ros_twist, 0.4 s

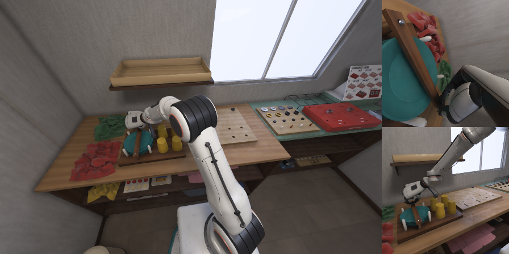R 718 423 959, 65 9 -76, -5 100 7, 14, tips 20 40 176, 22 85 178, 10 65 89, -14 61 79, -31 59 72. Base. Head -8 45. Camera 23 147 1590, 70 -10 -70, -14 -99 0

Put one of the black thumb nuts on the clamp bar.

twist: {linear: {x: 0.001, y: 0.000, z: 0.007}, angular: {x: 0.00, y: 0.00, z: 0.00}}
gripper: {position: 0.000}
thumb: {thumb_x: -0.002, thumb_y: -0.013, thumb_z: 0.005}
index: {index_x: -0.003, index_y: 0.014, index_z: 0.006}
middle: {middle_x: 0.000, middle_y: 0.000, middle_z: 0.000}
ring: {ring_x: 0.000, ring_y: 0.000, ring_z: 0.000}
little: {little_x: 0.000, little_y: 0.000, little_z: 0.000}
cmd_vel: {linear: {x: 0.000, y: 0.000}, angular: {z: 0.000}}
head: {pan: 0.00, tilt: 0.00}
